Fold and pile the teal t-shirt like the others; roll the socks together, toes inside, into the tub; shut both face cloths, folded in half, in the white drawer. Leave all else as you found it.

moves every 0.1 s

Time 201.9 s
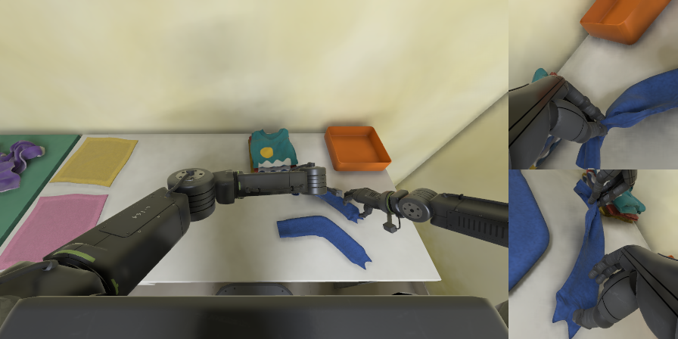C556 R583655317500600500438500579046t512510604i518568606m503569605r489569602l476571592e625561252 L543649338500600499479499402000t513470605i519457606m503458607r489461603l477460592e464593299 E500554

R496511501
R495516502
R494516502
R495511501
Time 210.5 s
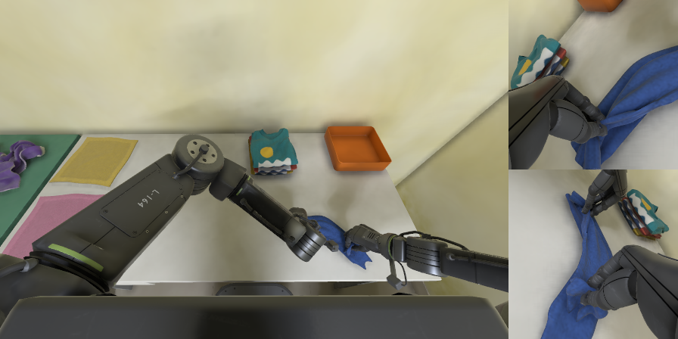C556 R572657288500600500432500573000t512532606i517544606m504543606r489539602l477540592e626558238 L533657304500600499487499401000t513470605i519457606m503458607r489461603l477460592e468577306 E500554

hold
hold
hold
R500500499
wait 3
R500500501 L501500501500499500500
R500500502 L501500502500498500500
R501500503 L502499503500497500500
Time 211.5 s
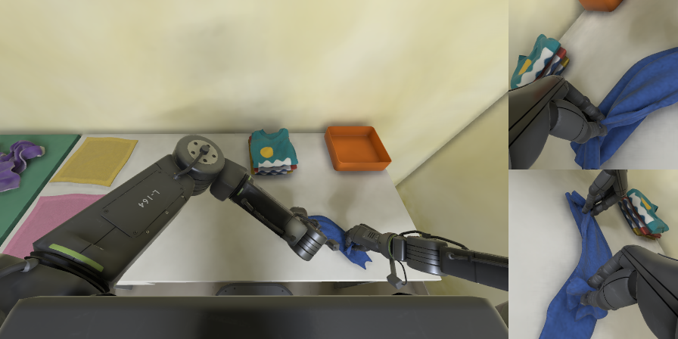C556 R573657288500600500432500573000t512532606i517544606m504543606r489539602l477540592e626558239 L533657304500600499489499401000t513470605i519457606m503458607r489461603l477460592e468577306 E500554

R501500503 L502499503
R501500502
hold
hold
hold
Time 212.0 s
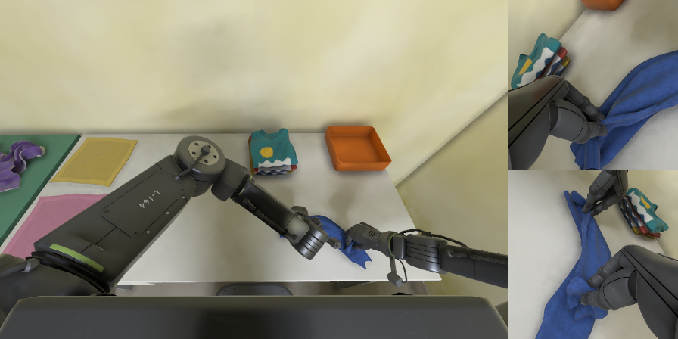C556 R573657289500600500432500573000t512532606i517544606m504543606r489539602l477540592e626559239 L534657305500600499490499400000t513470605i519457606m503458607r489461603l477460592e468577305 E500554

R500499498t503527489i500485494 Lt506458475m502515491e503497500
R501499497t502516494i501494498m499501499r499507501l497506501 Lt503471486i498513494m500505496r499492501l497493502
R502500496t501494499i502512501m499515500r499517502l497518502 Lt500500498i500488501m500485499r498480502l497480503
R502500496t501479499i502523500m500524500r500526501l499526501 L499500499500499500500t500521499i500472501m500475499r499470500l499472501
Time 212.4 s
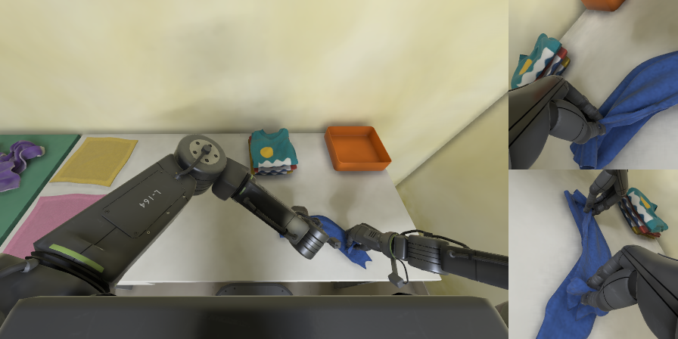C556 R574657288500600500432500573005t512531605i518547607m503551606r488549604l474550594e626558238 L534657305500600499490499400003t512468604i516452606m502451606r488450604l473448594e469577306 E500554

R502500496t501475499i500525500m500521500r500522500l502525499 Lt501527499i502473499m501475499r500473499l502476499
R502500496i500516497m500515499r501513498 L499500498t500526500i501479498m501484499r502484498
R502500496t500491499i500510498r501509498l502508498 Lt500512500i500492498m501490499r501493499l502492498
R502500496i500504499m500503500 Lt500503500
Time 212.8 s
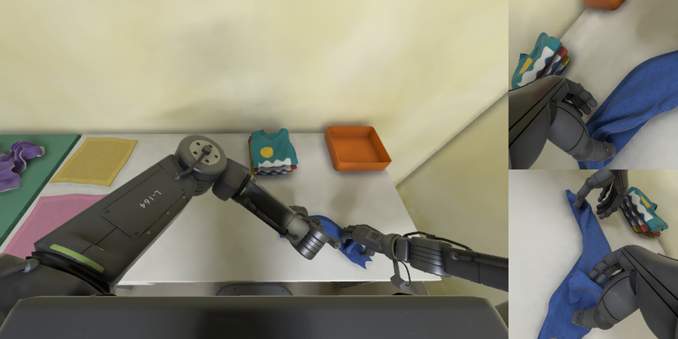C556 R575658287500600500432500573048t512508604i518569605m503570605r489568602l477571592e626558237 L534657305500600499491499400054t513495604i518428605m503430605r489428603l476428592e469577305 E500554

R502499496 Lm500497500l501497499
R502499496 Lt500499500
R502499496
R502500495 L499500498
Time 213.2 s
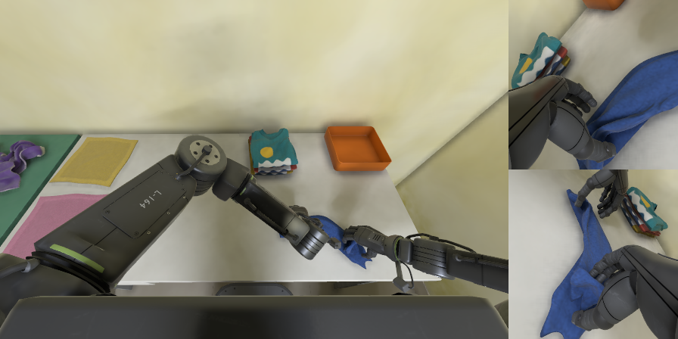C556 R576658286500600500432500573049t512508604i518570605m503570605r489570602l477572592e626558236 L534657305500600499491499400054t513494605i518428605m503428605r489428603l477426592e469577305 E500554

R502500495
R502500495
R502500496
R502500496
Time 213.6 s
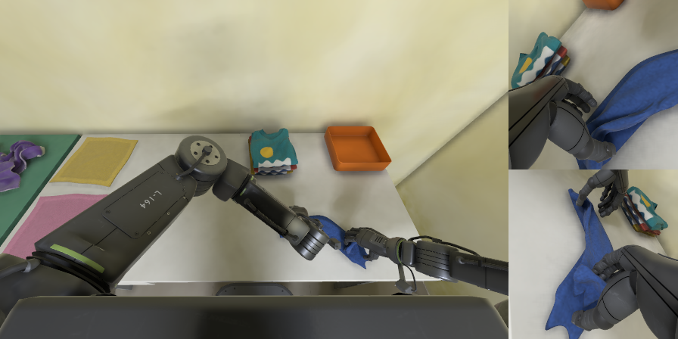C556 R577658285500600500432500573049t512508604i518570605m503570605r489570602l477572592e626557235 L534657304500600499491499400054t513494605i518428605m503428605r489428603l477426592e469577305 E500554

hold
hold
hold
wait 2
R499497499 L499491499e502489503
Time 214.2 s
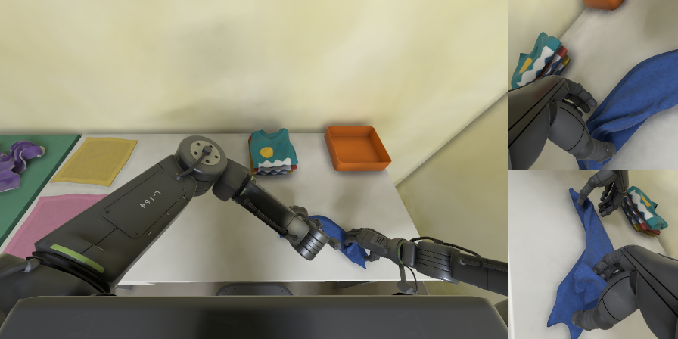C556 R577658285500600500432500573049t512508604i518570605m503570605r489570602l477572592e626557234 L534657304500600499491499400054t513494605i518428605m503428605r489428603l477426592e469577305 E500554

R499495499 L498483500e504479505
R499492499 L497475501e504471507
R499491500 L496472501e502470507
R498490500 L494471502500503500500
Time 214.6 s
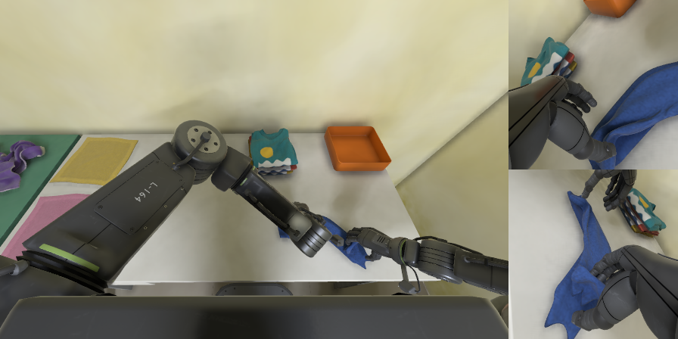C556 R577656285500600500432500573049t512508604i518570605m503570605r489570602l477572592e626556233 L533650305500600499491499400054t513494605i518428605m503428605r489428603l477426592e470570307 E500554

R498490500 L491471503500506500500
R498489499 L488472503500508500500e477484510
R499489499 L484474504500510500500e470489510
R500489498 L481477505500510500500e465495509
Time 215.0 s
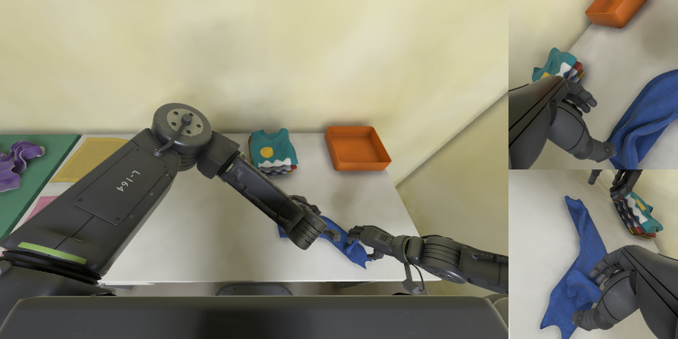C556 R577652285500600500432500573049t512508604i518570605m503570605r489570602l477572592e626554232 L529641306500600499482499402054t513494605i518428605m503428605r489428603l477426592e464563310 E500554

R500489498 L478480506500511500500e463495508
R501489497 L475484506500511500500e465488507
R501489497 L472487506500511500500e467480506
R502490497 L470489506500511500500
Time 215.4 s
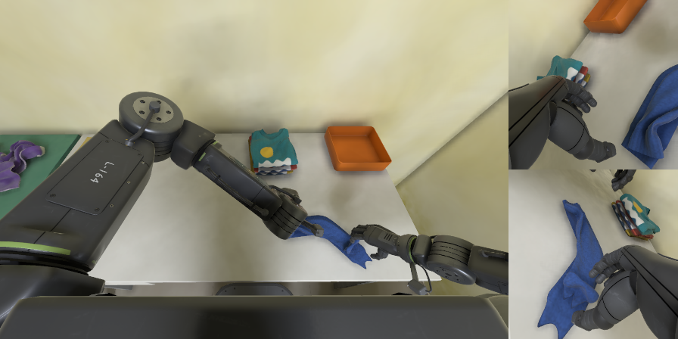C556 R578649284500600500432500573049t512508604i518570605m503570605r489570602l477572592e626550230 L523636308500600499471499404054t513494605i518428605m503428605r489428603l477426592e452559313 E500554

R502490496 L469491506500510500500
R503490496 L468493507500510500500e460489501
R502490496e499487500 L468495507500510500500e459492498
R503491496 L469496507500509500500e461492498
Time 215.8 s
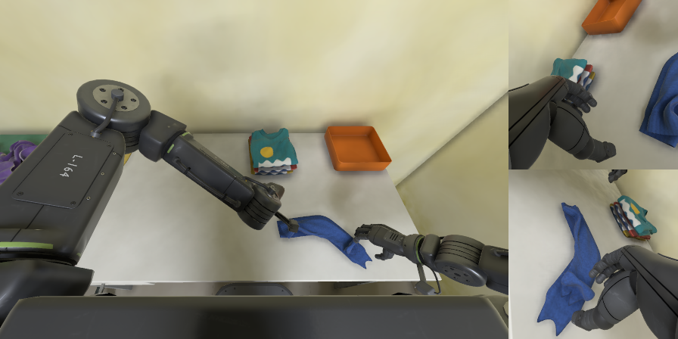C556 R579645283500600500432500573049t512508604i518570605m503570605r489570602l477572592e626547229 L511633311500600500459499409054t513494605i518428605m503428605r489428603l477426592e440555314 E500554

R502492496 L471497506500509500500e465491497
R503493496 L473498506500508500500e469489494
R502494496 L476498504500507500500
R501495497 L484498503
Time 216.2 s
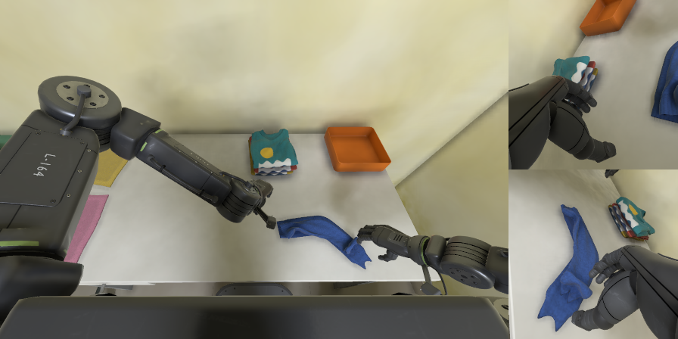C556 R580644282500600500432500573049t512508604i518570605m503570605r489570602l477572592e626544229 L503633313500600500451500413054t513494605i518428605m503428605r489428603l477426592e429552312 E500554

L491499501
hold
hold
hold
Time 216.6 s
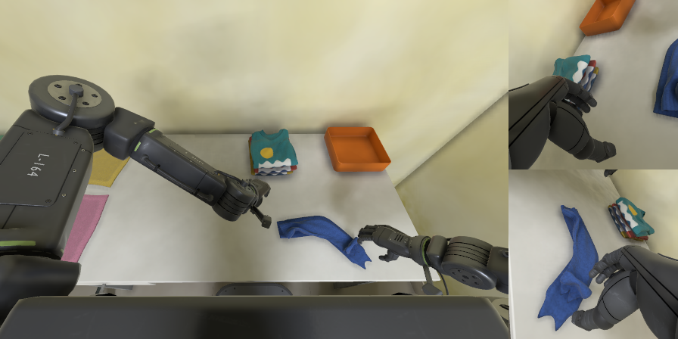C556 R580644282500600500432500573049t512508604i518570605m503570605r489570602l477572592e626543229 L502633314500600500450500414054t513494605i518428605m503428605r489428603l477426592e426552311 E500554

R496505500t500497500i500503500m500503500r500503500l500503500
R493511500
R491515501t500498500l500502500
R490516501l500501500
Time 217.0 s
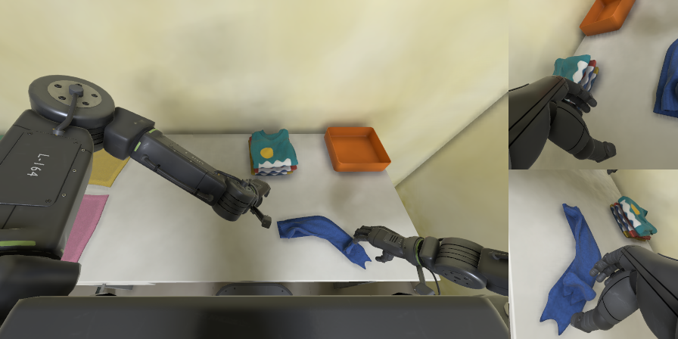C556 R579647283500600500432500573054t512506604i518573605m503573605r489573602l477575592e626547229 L502633314500600500450500413054t513494605i518428605m503428605r489428603l477426592e426552312 E500554

R490517501
R490516501
R493511501
hold
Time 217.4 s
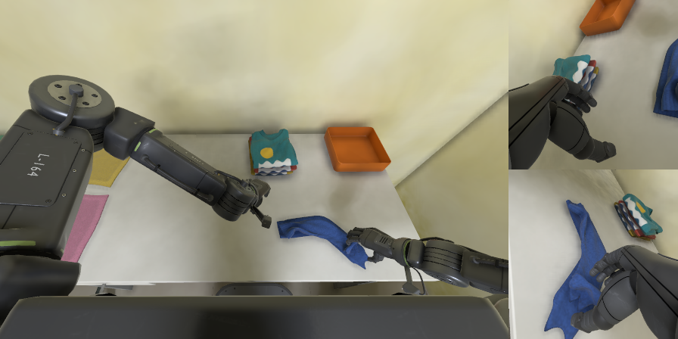C556 R576652283500600500432500573054t512506604i518573605m503573605r489573602l477575592e627553230 L502633314500600499450500413054t513494605i518428605m503428605r489428603l477426592e426552311 E500554

hold
hold
hold
R498505499
R498511500
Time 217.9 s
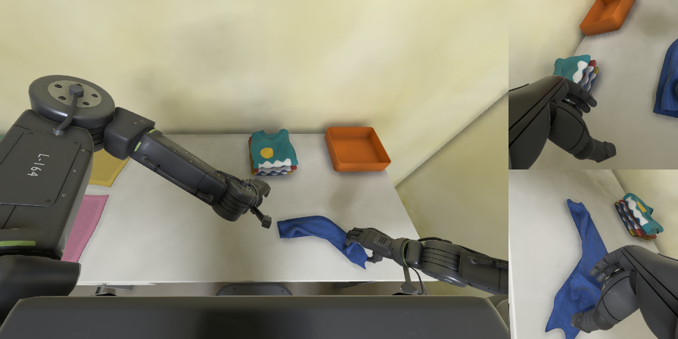C556 R576653283500600500432500573054t512506604i518573605m503573605r489573602l477575592e627554231 L502633314500600500450500413054t513494605i518428605m503428605r489428603l477426592e427552312 E500554

R497516501
R497518501
R498518501
R498517500e500511515
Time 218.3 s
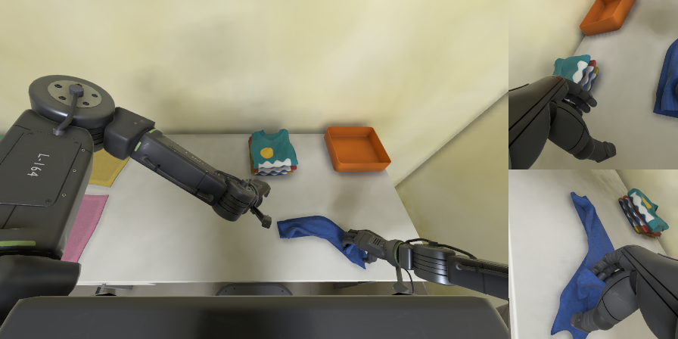C556 R575659284500600500432500573054t512506604i518573605m503573605r489573602l477575592e627558235 L502633314500600500450500413054t513494605i518428605m503428605r489428603l477426592e426552311 E500554

R499512500
hold
hold
hold
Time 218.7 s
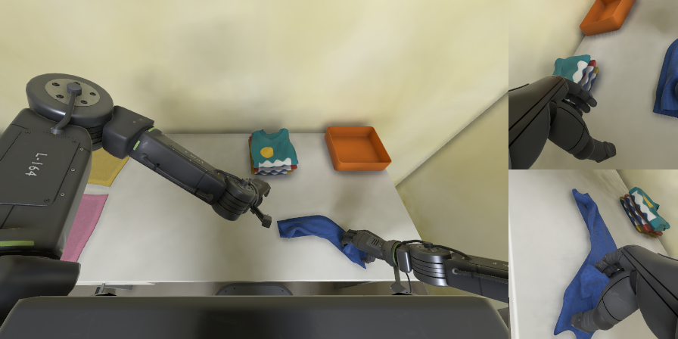C556 R575660285500600501432499573054t512506604i517572605m503572605r489573602l477575592e627559237 L502632314500600500450500413054t513494605i518428605m503428605r489428603l477426592e427551312 E500554

hold
R499502500499500499500t500504500i500497500m501498500r500497500l500497500
R498502500t500506500i500495500m500495500r500495500l500495500
R497502501i500495500r500495500l500495500
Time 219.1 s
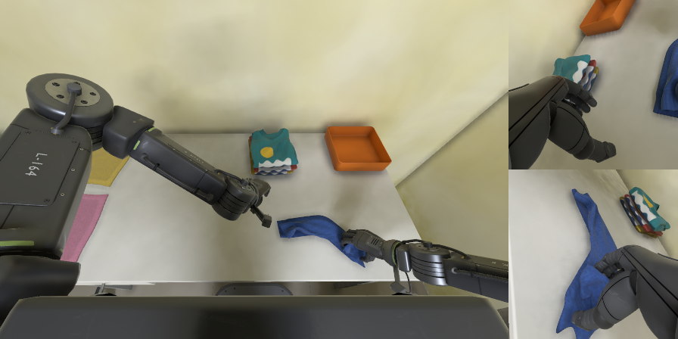C556 R575660285500600501432499573048t512509604i517570605m503570604r489570602l477571592e627559237 L502633314500600499450500413054t513494605i518428605m503428605r489428603l477426592e427551312 E500554

R497502501t500505500i500494500m500496501r500495500l500495500
R497502501t500504500m500496501r500495500l500495500
R498502501t500504500i500495500m500496501r500495500l500495500
R498502501t500504500i500495500m500496500r500495500l500495500
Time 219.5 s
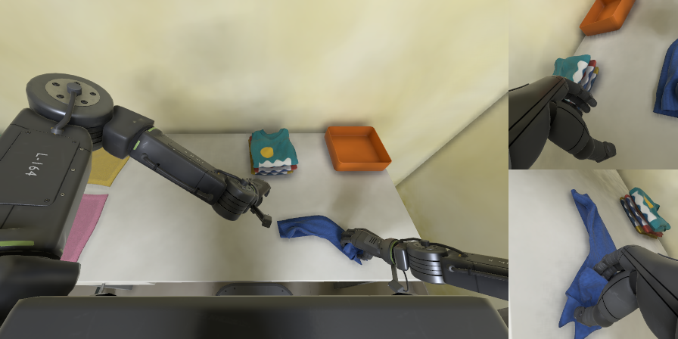C556 R574660286500600501432499573039t512514604i517565605m503565605r489564602l477565592e627559239 L502632314500600500450500413054t513494605i518428605m503428605r489428603l477426592e427551312 E500554

R498502501t500504500m501496500r500495500l500495500
R497502501i500496500m501496500r500495500l500495500
R497502501t500504500i500496500m500496500r500495500l500495500
R497502501i500496500m500496501r500495500l500495500
